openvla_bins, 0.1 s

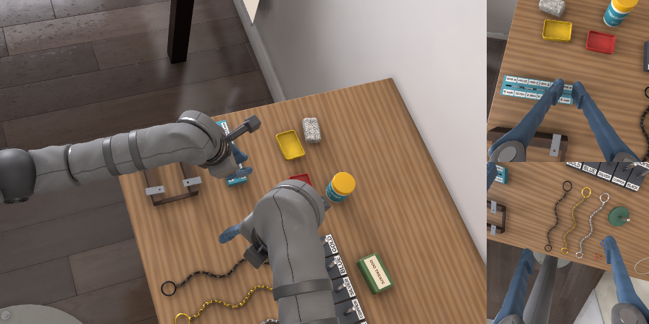R 21 176 1012, -16 42 89, 71 68 -19, 124. L -4 7 1268, 34 20 92, 31 90 -31, 15. Camera 1211, 16 -42 -89

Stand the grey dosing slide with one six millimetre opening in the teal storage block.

128 128 128 128 128 128 255 128 128 129 128 128 128 20
